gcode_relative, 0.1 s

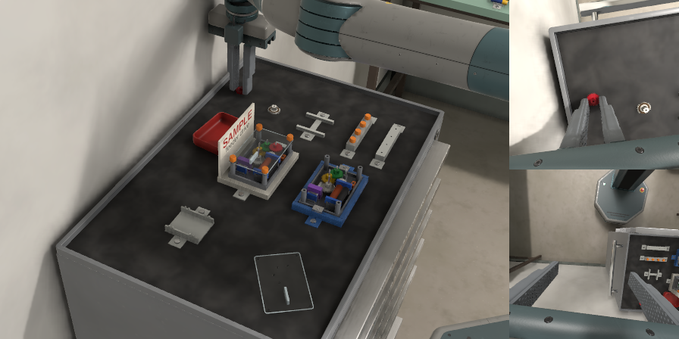R 471 -226 416, 0 0 -100, 0 100 0, 128. L 777 111 18, 0 0 -100, -100 -9 0, 19. Base. Camera 122 1153 858, 38 -65 -66, -85 -53 3

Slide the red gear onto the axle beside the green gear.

T2 G91 G1 X-0.2 Y-0.4 Z0.5 A0.0 B0.0 C0.0 S15.4
